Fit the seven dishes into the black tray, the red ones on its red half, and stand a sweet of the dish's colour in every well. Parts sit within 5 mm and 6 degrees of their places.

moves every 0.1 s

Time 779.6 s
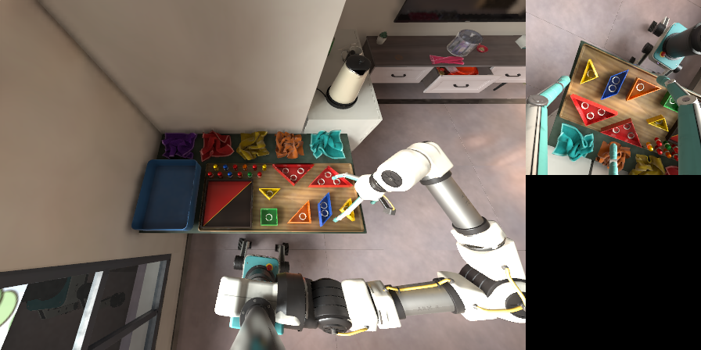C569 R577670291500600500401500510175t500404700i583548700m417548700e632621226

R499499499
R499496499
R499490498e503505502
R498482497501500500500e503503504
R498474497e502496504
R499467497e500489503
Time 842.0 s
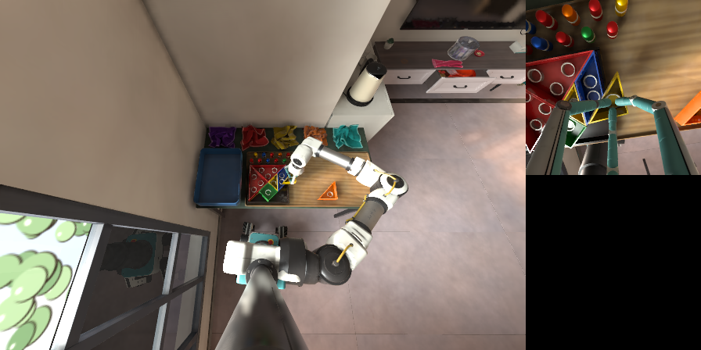C569 R538752343500600500577500436010t500489698i510505698m489504698e614664301

R450499473500437500500i532526505m469528505
R450499473500436500500i533527505m468529505
R450499473500436500500i534528505m466529505e469498526
R449498473500436500500i535529505m465530506
R449498473500437500500i536529505m464531506
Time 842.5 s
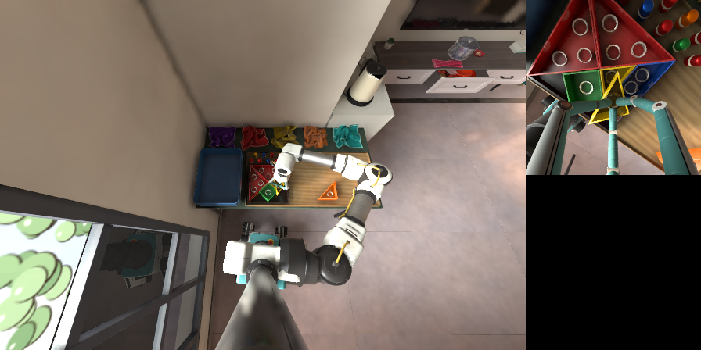C569 R517752332500600500597500525010t500490697i510506698m490506698e602664312

R450499473500437500500i538529505m463531505
R450499473499437500500i539530505m462531505
R451499473499438500500
R453499474499440500500m461531504
R458500477500447501500i540529504
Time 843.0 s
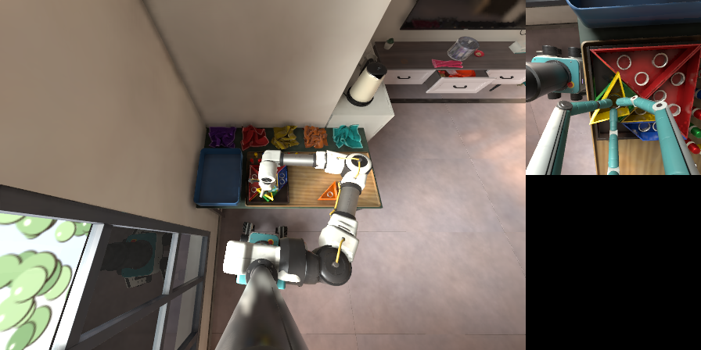C569 R501752322500600500554500584010t500491697i510507698m489507698e586664322

R464501480500454501500
R473502485500466501500
R481501489500476500500
R489501493500486500500i540528504
R494500496m461530504
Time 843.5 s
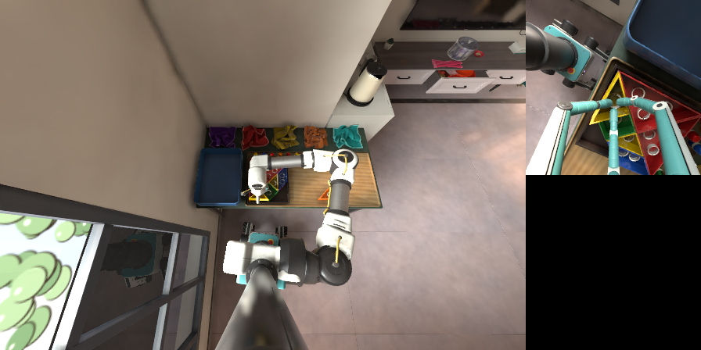C569 R489753316500600500502500600010t500491697i511507698m490507698e576664326

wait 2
Rm461529504
Ri540527505
hold
Rm460529505
R499500498502500500500i541527505
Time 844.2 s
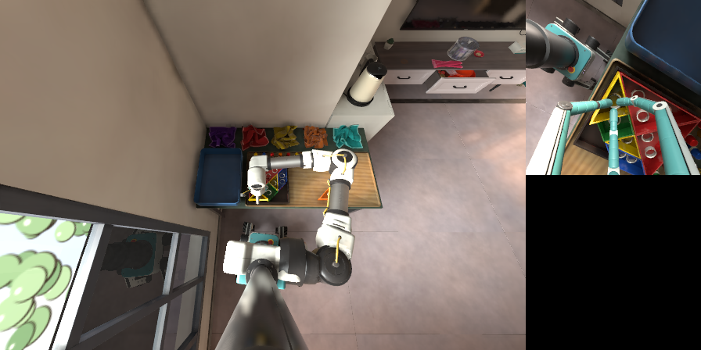C569 R489753315500600500500500600010t500491697i511507698m490507698e575664326

R499501497504500499500e498496501
R499504497e498497501
R499506498i541526505e498499501
R499510498m460528505
R500513499
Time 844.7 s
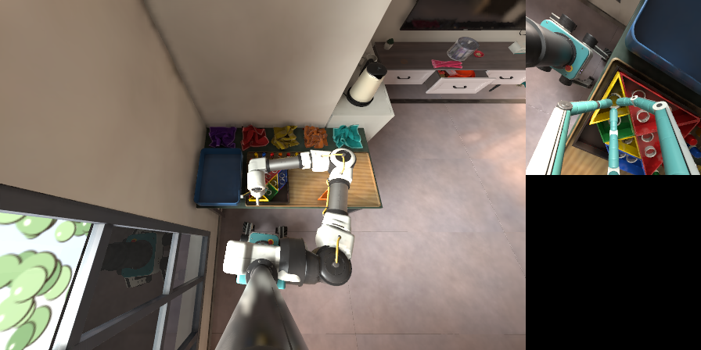C569 R489755315501600503500497600010t500491697i511507698m490507698e574664326

R500516500
R500518501
R499517502
R499515502
R499512501
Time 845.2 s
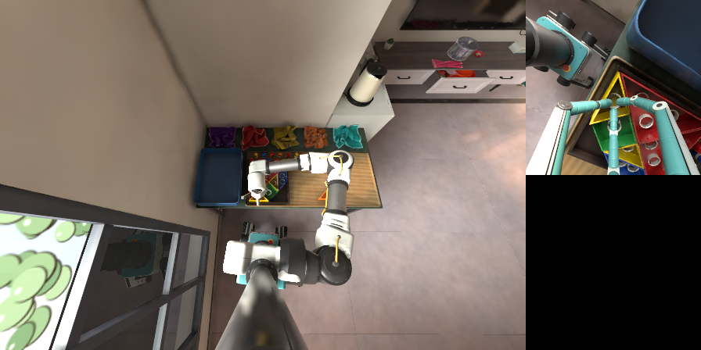C569 R489762316501600503500497600010t500491697i511507698m490507698e573668326

R499509499t500488505i516510505m484511505
R499506499t500497503i503501502m497502502
Rt500499503i500499502m500499502
Rt500499501i498498501m502498501
Rt500514494i482489492m518489492
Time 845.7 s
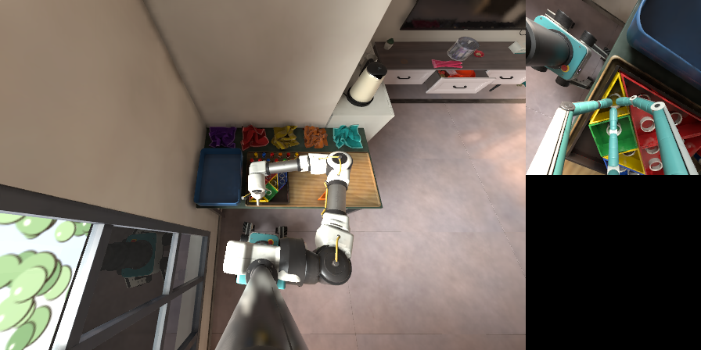C569 R489764316501600503500497600009t500491700i510506700m490506700e573669326

Rt500526488i467481482m533481482
Rt500497501i502501501m498501501
hold
hold
R499490499
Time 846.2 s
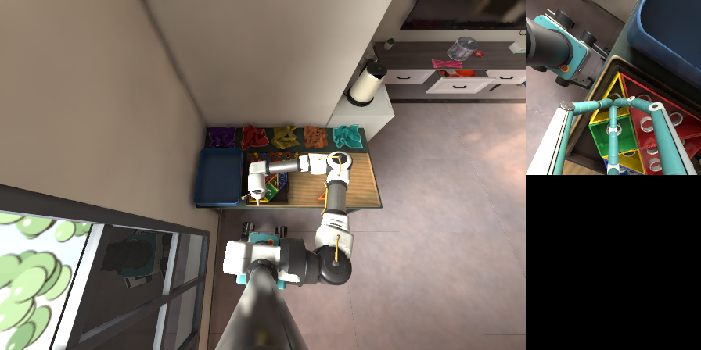C569 R489764316501600503500497600004t500491699i507504699m493504699e573669326

R500482499
R503477500
R508478500500501500500
R518484501
R530490501500502500500t500497500i503502500m497502500
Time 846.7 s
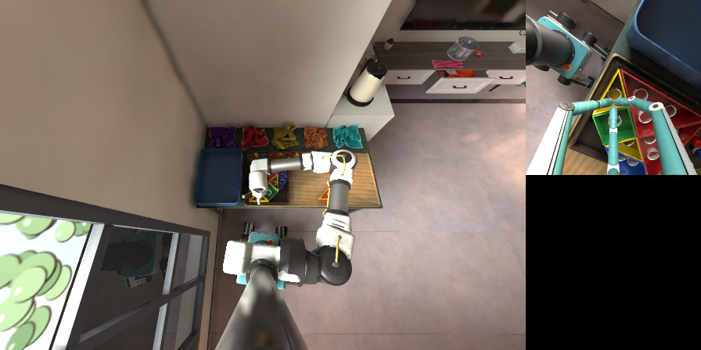C569 R491758316500600503500497600005t500491699i508505700m492504699e577665325

R546495502499503500500t500492500i507504500m493504500
R560497502499504500500
R573498503499505500500
R581499504499506500500
R585499504499506500500
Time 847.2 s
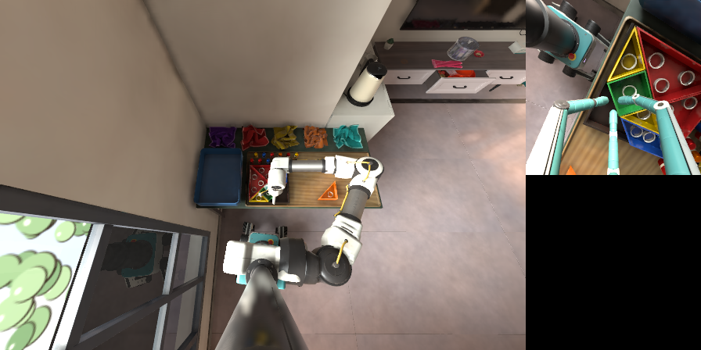C569 R514757318500600502506498600021t500483699i515508700m485508699e600662314

R587499504499506500500e573486434
R587499504499506500500
R587499504500506499500
R587499504500506499500
R586499504499506499500
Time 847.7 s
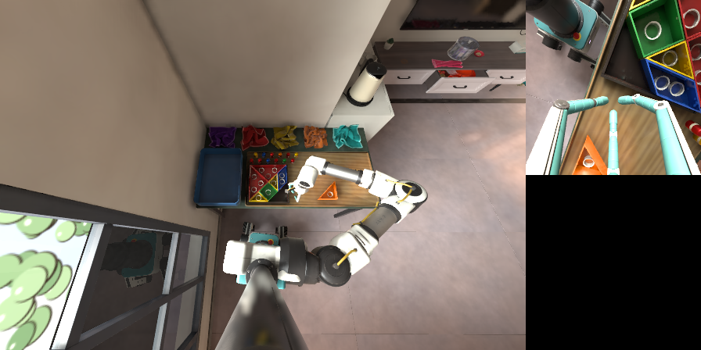C569 R547757320500600501514499599021t500483699i515509700m485508699e626658288

R587499504499506500500
R587499504499506500500
R585500504500506500500
R582501503500505499500e517494443
R573504503500505499500e511497455
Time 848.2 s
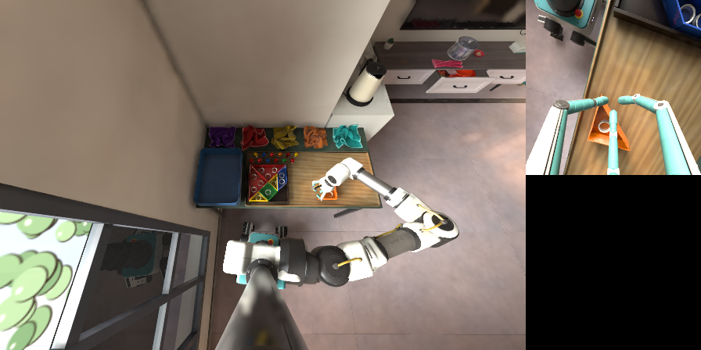C569 R580757323499600500521500598021t500483699i515509700m485508699e638656261

R562506502499504499500
R547507501
R533506501500502499500
R518504500
hold
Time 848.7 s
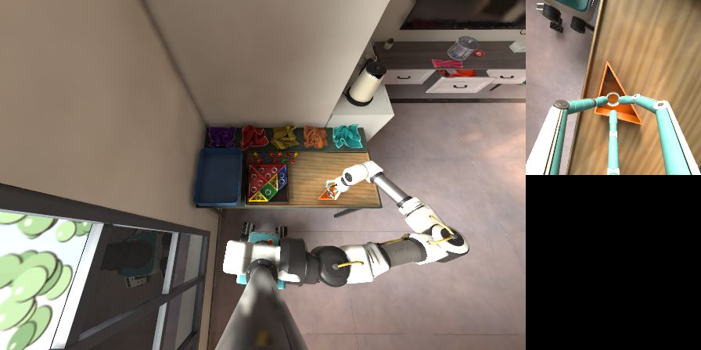C569 R599760324500600500525501597021t500483699i515509700m485508699e639656251

hold
R500499500
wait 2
R499504499
R498509499
R498516499
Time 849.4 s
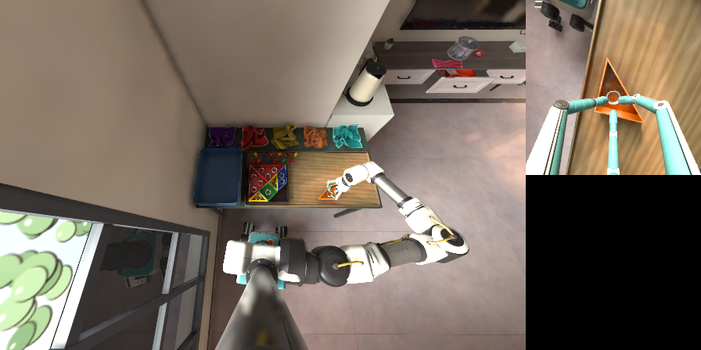C569 R600761324500600500525500597021t500483699i515509700m485508699e639656251

R499518499
R499516499
R499512499
hold
Rt500497500i503501500m497502500
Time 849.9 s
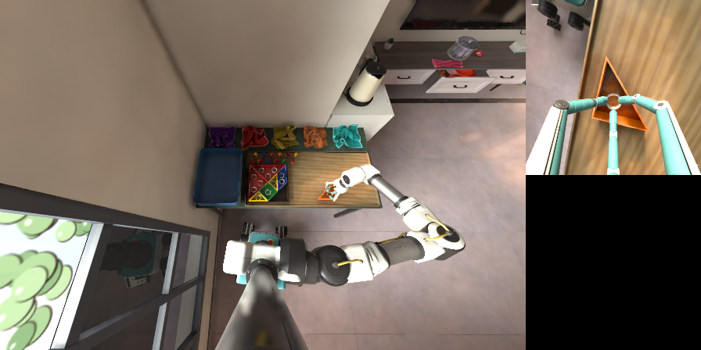C569 R600767324500600500525500597021t500483699i515509700m485508699e639657253

Rt500492500i508505500m492504500
R499498499t500491500i511506500m492504500
Rt500494500i512507501m491504501
Rt500494501i513507502m491505502
R499498499t500493501i513508502m490505501
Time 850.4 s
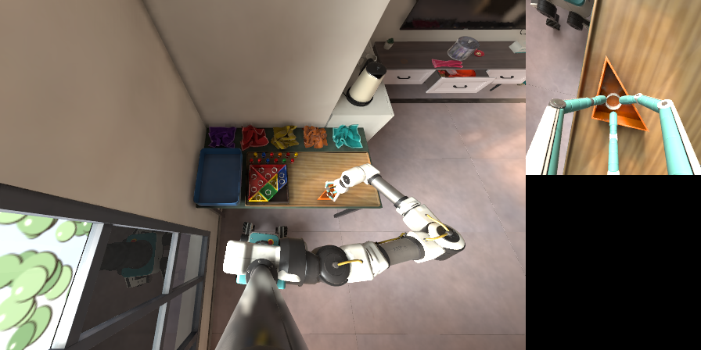C569 R600767324500600500525500597028t500478699i517510698m483510698e639657253

R499497499t500492501i514508502m489505501
R499493499t500491501i515509503m489506502
R499489499m489506502
R499481499t500490502i516510504m488506503
R498474499t500489502i517510504m487506503
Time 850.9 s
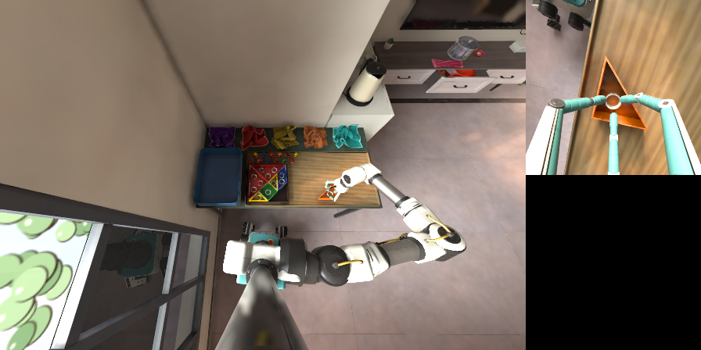C569 R600765324500600500525500597030t500478698i518510697m482512698e639657252

R496469499t500488502i518511504m486506503
R491467499t500487502i519511504m485507503
R482471499i520512504m484507503
R471477498t500486503i521513504m483508504
R457485497t500485503m482508504e497494519
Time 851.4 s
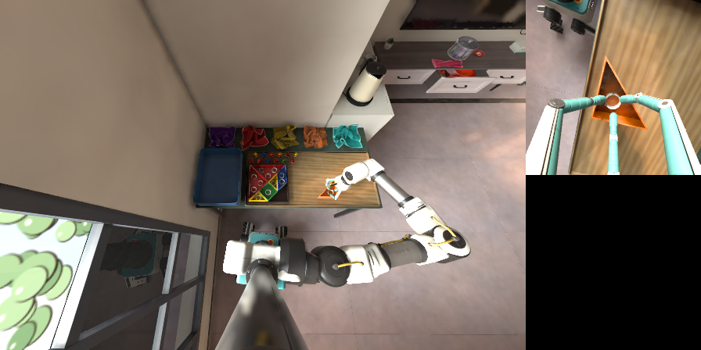C569 R595754324500600500526500597030t500477698i518510698m481511698e639655251

R444492496i523514504m481509504e494496530
R433496496t500484502i524515504
R426498495i525516504m480510503
R423498495t500483503i526517505m479511504
R421498495t500482503i527517505m478511504e478501559
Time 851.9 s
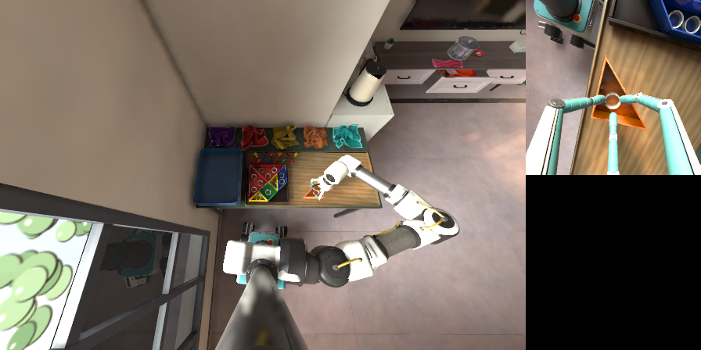C569 R574752323501600500525500597031t500477699i518510698m481511699e635655267

R420499494i528518505m477512504
R420499494t500481502i529519503
R422499494i530520503m476513503
R426499494t500480503i531520503m475514503
R433500495500500501500t500479503i532521503m474514503e461506551
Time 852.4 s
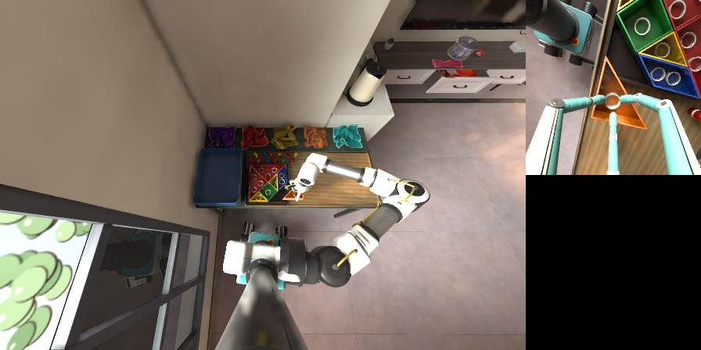C569 R542752320501600500525500597031t500477699i518510699m481511699e622656293

R443501495t500478503i533522503m473515503e464505542
R456501496
R469501497t500477503i534523502m472516503
R482500498t500476503i535524502m471516503
Ri536524502m470517503
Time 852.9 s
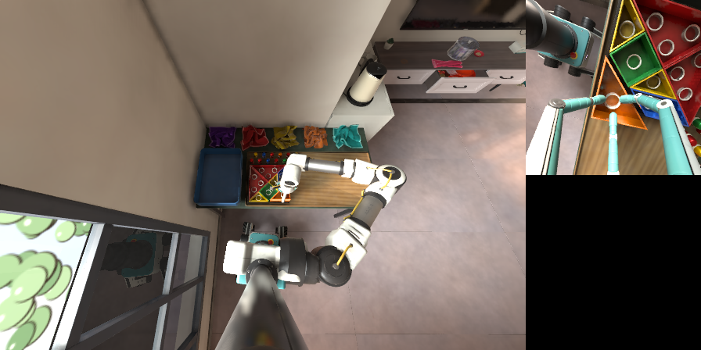C569 R526753319500600500526500597031t500477699i518510699m481511699e610658306

R496499499i537525502m469517502
Ri538526502m469518502
Ri539526502m468518502
Rm467519503
Rt500475503i539526502m466519503
R499499499502500501500m465519503
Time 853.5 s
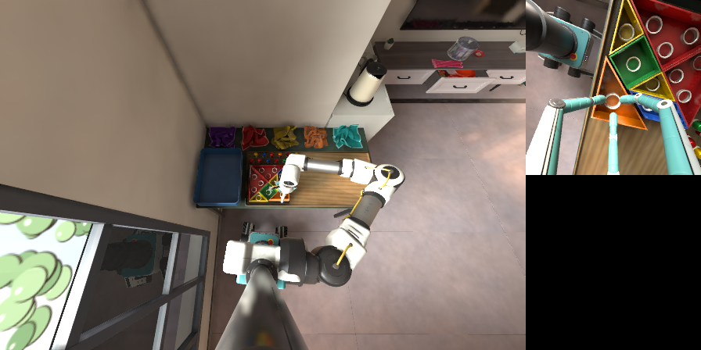C569 R525753319500600500525500597031t500477699i518510699m481511699e610658307

R499500498503500502500i540527502m465520502
R499503498m464520502
R499506499502499501500m463521502
R499510499m462521502
R499512499m462522502
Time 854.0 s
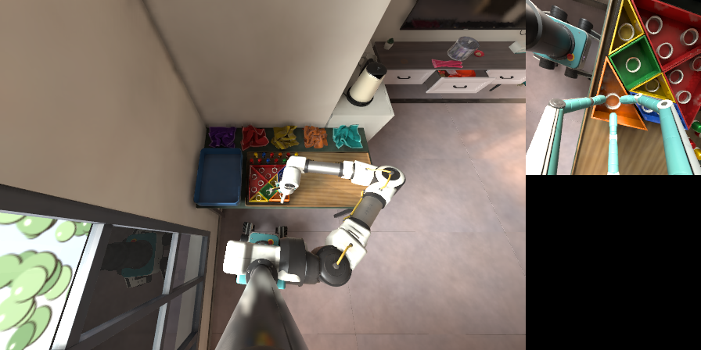C569 R525756319498600502525498597031t500478699i518511699m481511698e611659305

R498515499m461522502
R498517500m460523502
R497517500i541526502
R498516500m459523502
R499512500
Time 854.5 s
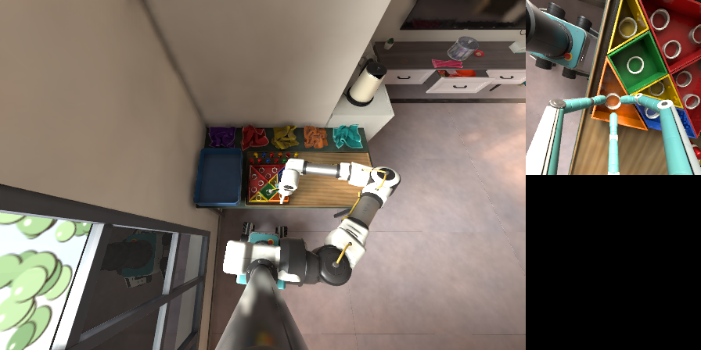C569 R524762319498600502525498597031t500478699i518511699m481512699e609663306

R499509499t500490503i518511504m481510504
R499506499t500500501i503501502m497501502
Rt500502501i499499501m501499501
Rt500503500i498497500m503497500
Rt500508498i491494497m509494497
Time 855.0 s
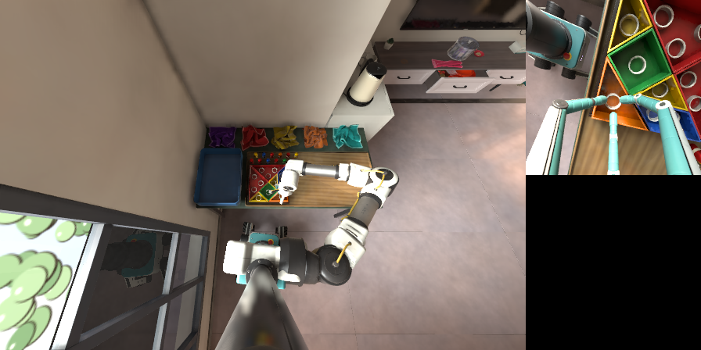C569 R524764319498600502525498597026t500481700i516510700m482510699e609664306

Rt500522492i473484488m527484489
Rt500531487i462478480m538478481
Rt500493502i508505503m493504503
hold
R499498499
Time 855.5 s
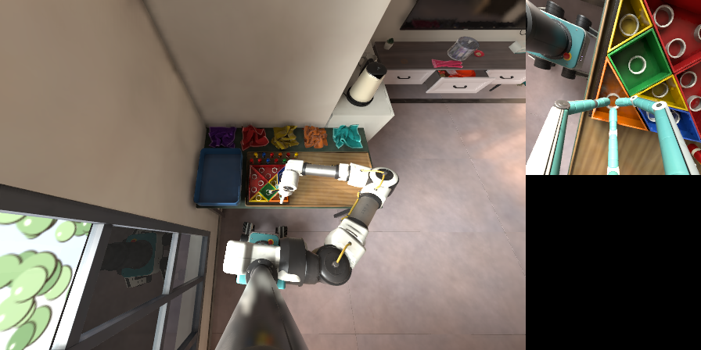C569 R524765319498600502525498597017t500484698i512507698m487507698e609664306

R499490499t500496502
R499482500
R500477503
R502478507
R505484515
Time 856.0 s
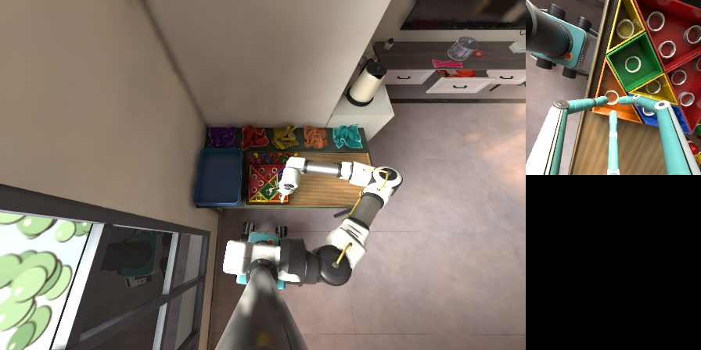C569 R525758321498600503525498597022t500482700i515509699m485509699e610662306

R509490525t500497500i503501501m497502501
R514495539t500494500i505503501m495503501e503491497
R518497551500500499500e503493498
R522498561e500496500
R525499567499500499500e498499502
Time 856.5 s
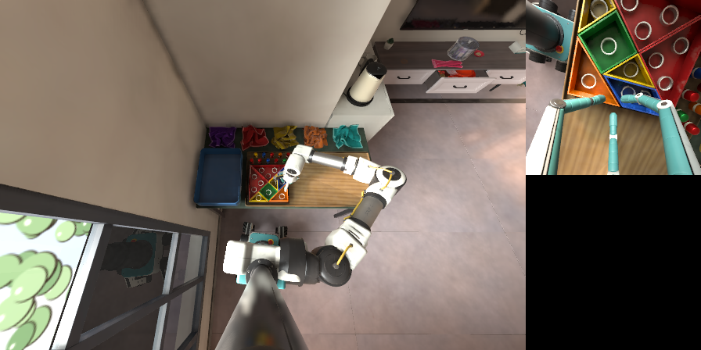C569 R531757338499600502525498597033t500476700i520512700m480512700e611659305

R527499571e494502505
R528499573e491502508
R528499574e487504511
R528499573500501500500e483505514
R527500572500501499500e479506517
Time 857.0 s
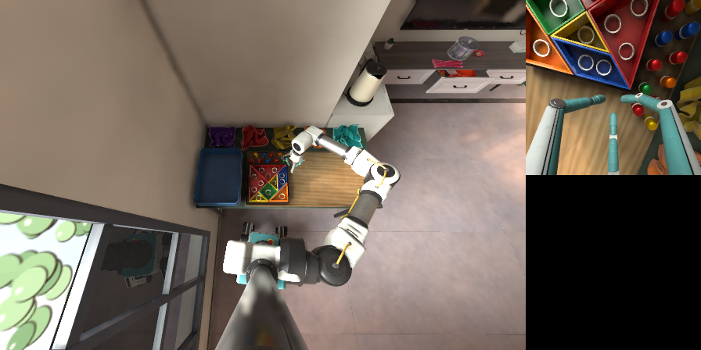C569 R542757366499600500525500597033t500476700i520512700m480512700e607659309

R525502569500500499500e475508519
R522505561
R519506552
R515507539
R510506527
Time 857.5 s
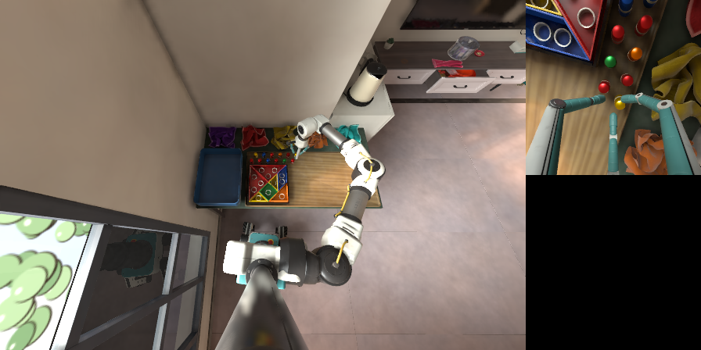C569 R550759388500600499525501597034t500476700i520512700m480512700e597662315

R505503515
R502501507
hold
hold
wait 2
R499501499
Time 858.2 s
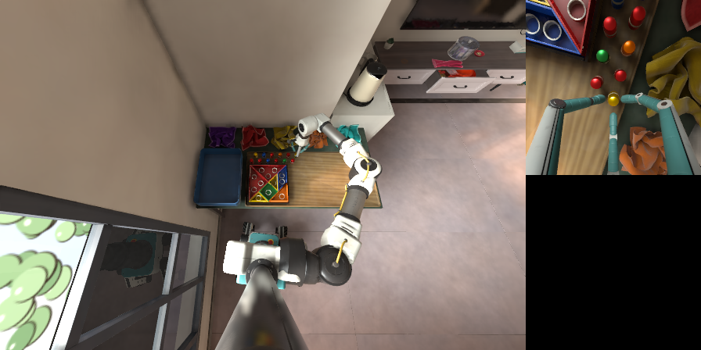C569 R551760391500600500525500597034t500476700i520512700m480512700e595664316

R499503499
R499509499
R499514499t500503500i497498500m503498500
R499514499t500509500i495497500m505497500
R499510499t500511500i495497500m505497500
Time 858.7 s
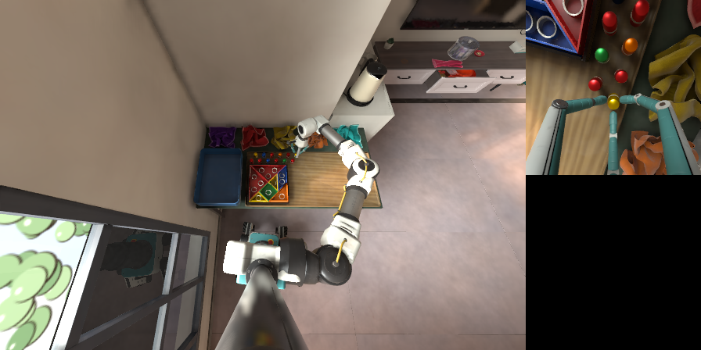C569 R551764391500600500525500597028t500480700i517510700m482510700e594666316

R499505500t500506500i495497500m505497500
Ri498498499m502499499
Rt500504498i492495497m508496497
Rt500509496i488493495m512494495
hold
R499499499
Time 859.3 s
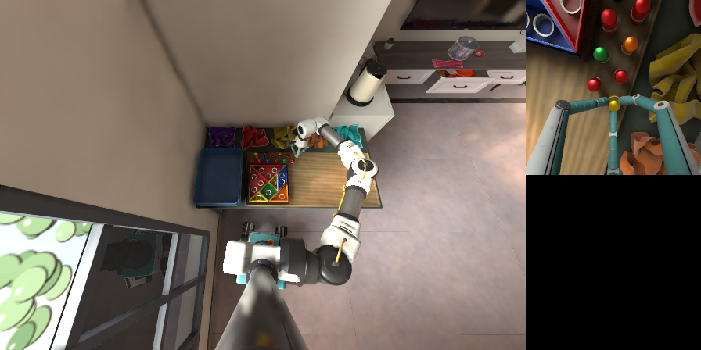C569 R551766391500600500525500597019t500486699i515509699m485508699e594666317

R499495499t500507498
R499490499
R499481499
R498472499
R497468496
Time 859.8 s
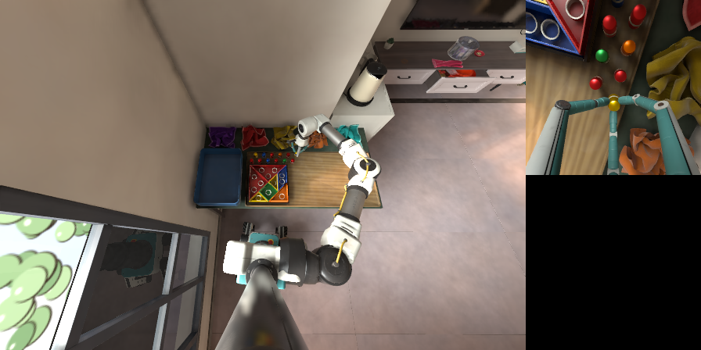C569 R551762391500600500525500597019t500486699i514509699m486508699e595664316

R494468493
R488474485
R482480477
R473488466499500500500
R466493457
